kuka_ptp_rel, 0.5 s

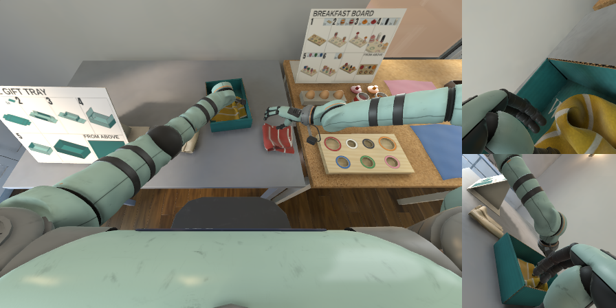R joints 81 71 -111 109 67 15 4, 459 -160 922, 20 36 -91, 46 79 41, 47, tips 13 9 105, 18 69 106, 3 69 106. L joints 59 0 -35 38 8 -55 71, 665 19 835, 21 1 -98, -98 -5 -21, 32, tips 13 -18 104, 18 -62 105, 4 -62 105. Torso joints 296. Base. Head 0 60. Camera 96 -2 1403, 43 0 -90, 0 -100 0

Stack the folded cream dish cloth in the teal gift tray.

R: PTP_REL {A1 0.08, A2 0.10, A3 0.04, A4 0.13, A5 0.07, A6 -0.10, A7 -0.01}
L: PTP_REL {A1 -1.52, A2 2.15, A3 1.11, A4 9.03, A5 3.54, A6 -6.94, A7 -1.40}
L: GRIP(34.9)
L: SET_index({index_x 0.2, index_y 1.2, index_z -0.2})
